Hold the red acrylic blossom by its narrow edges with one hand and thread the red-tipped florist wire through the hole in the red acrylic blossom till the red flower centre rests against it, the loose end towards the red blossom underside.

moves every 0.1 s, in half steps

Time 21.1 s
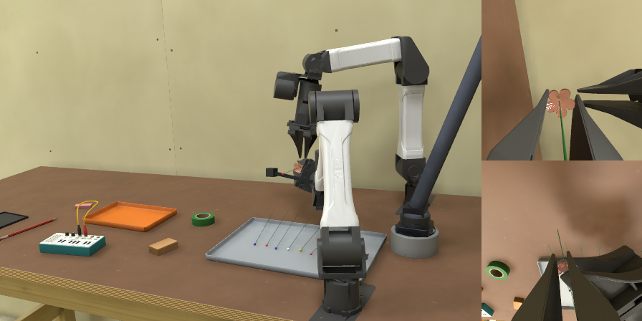C514 R537586594482598489592513464012 L532586586492500600535406503027

R499518517
R495508509504494501500
hold
R493500505
hold
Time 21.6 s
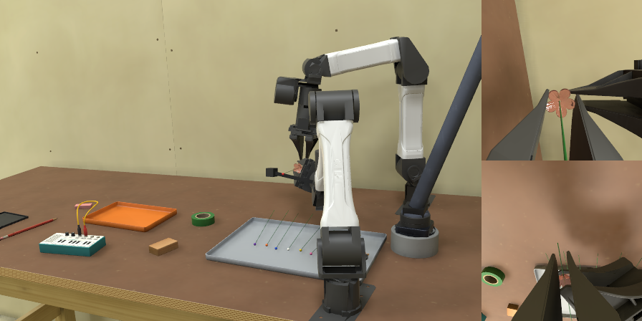C514 R537588596483598490594512467012 L532586586492500600535406503027

hold
hold
hold
hold
hold
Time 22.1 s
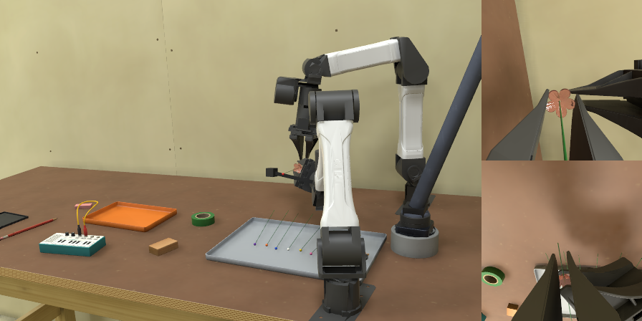C514 R537588596483598490594513467012 L532586586492500600535406503027

hold
hold
hold
R495504503500502497505
R494508500497506495500
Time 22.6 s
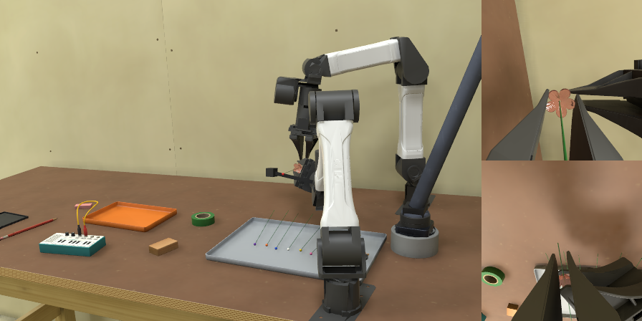C514 R537589596483598490594512467016 L532586586492500600535406503027

R493514499495510491500
R497518495493514489500
R499522492492512491500
R502522488
R501518490
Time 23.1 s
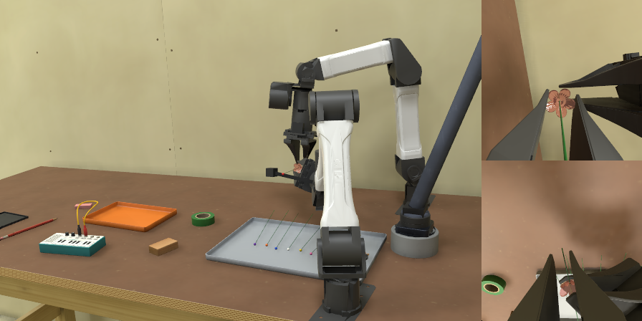C514 R536591596487599488592507463017 L532586586492500600535406503027

R498514490
hold
R494506495
hold
hold
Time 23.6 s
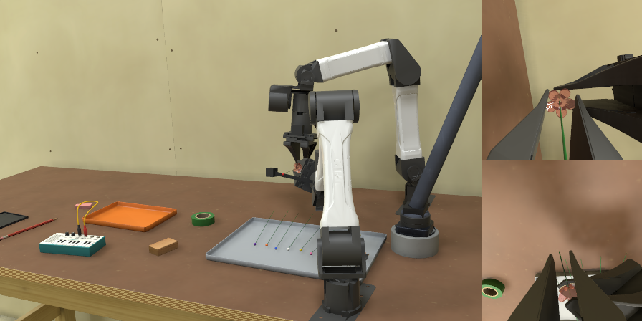C514 R536593595488599488592506462017 L532586586492500600535406503027

hold
hold
R497502497499502502497
hold
R497502497499502502497
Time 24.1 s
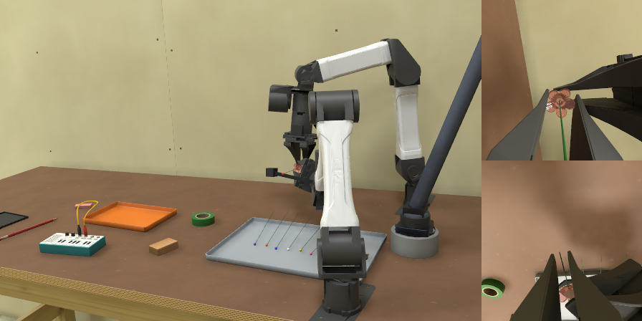C514 R536593595488599488592506462014 L532586586492500600535406503027

hold
R497502497499502502497
hold
R498502496497502500497
hold
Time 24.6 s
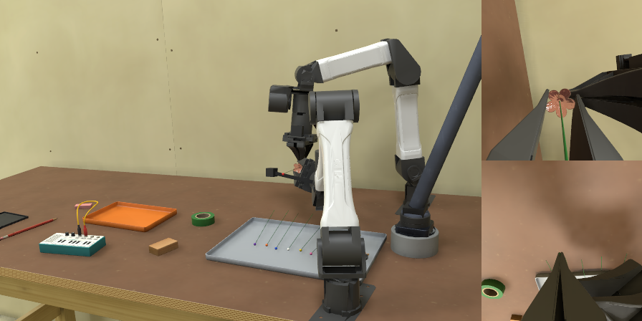C514 R536593595488599488592506461000 L532586586492500600535406503027

hold
hold
hold
hold
hold
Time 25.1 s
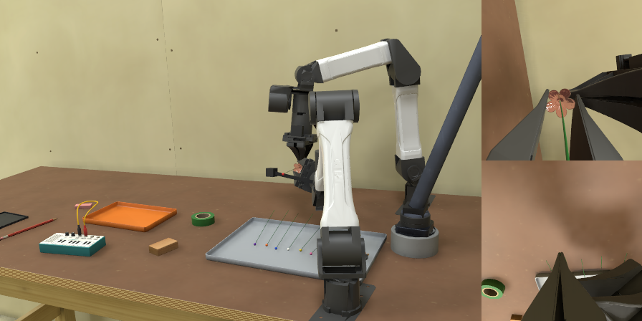C514 R536593595488598487592506461000 L532586586492500600535406503027

hold
hold
hold
hold
hold
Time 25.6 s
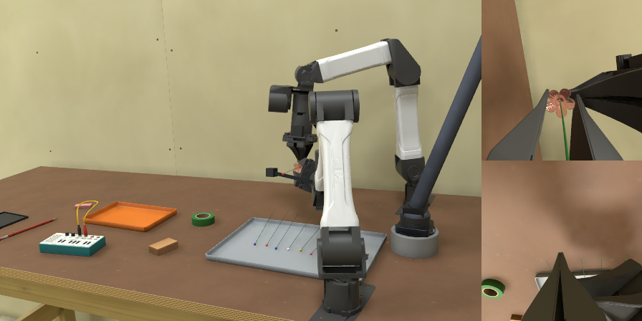C514 R536593595488598487592506461000 L532586586492500600535406503027

hold
hold
hold
hold
R497500497496500502500 L503494500
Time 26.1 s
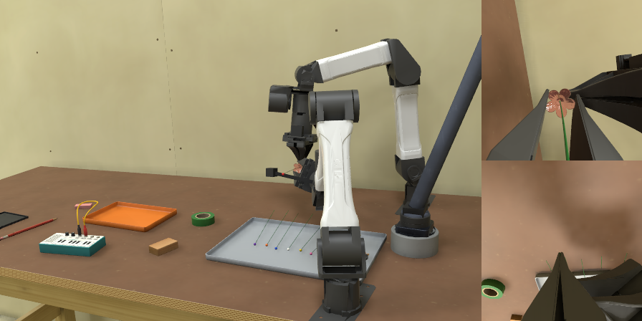C514 R536593595488598487592506461000 L532586586492500600535406503027

R497500497492498504500 L503492500
R498500496484492507500 L503490497502500501500
R497498495477488512500 L501488493
R495498493472484515500 L499486489499498502500
R493496489470480517500 L499486486
